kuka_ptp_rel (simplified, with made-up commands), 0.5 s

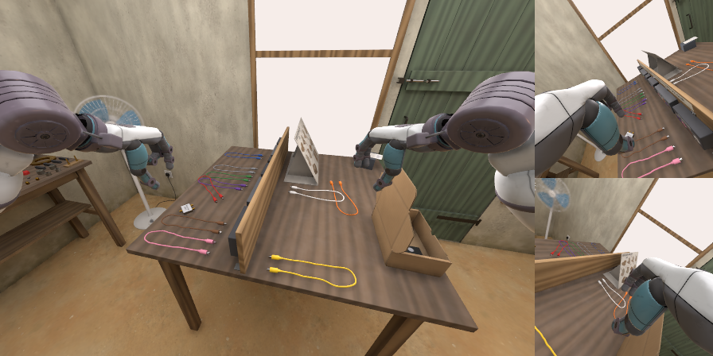R joints 77 59 -25 130 56 -87 40, 661 -268 1164, 25 5 -97, 95 16 25, 65, tips 21 15 153, 30 101 154, 6 100 155. L joints 81 64 -30 130 58 -82 42, 657 274 1165, 25 -4 -97, -95 16 -25, 31, tips 21 -23 153, 21 -93 155, 9 -54 93. Torso joints 436. Base. Head 0 31. Camera 226 0 1413, 85 0 -52, 0 -100 0

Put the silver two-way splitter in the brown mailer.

R: GRIP(65.2)
L: GRIP(30.4)
SET_base({forward 37.6, left 78.4, turn_left -4.12})
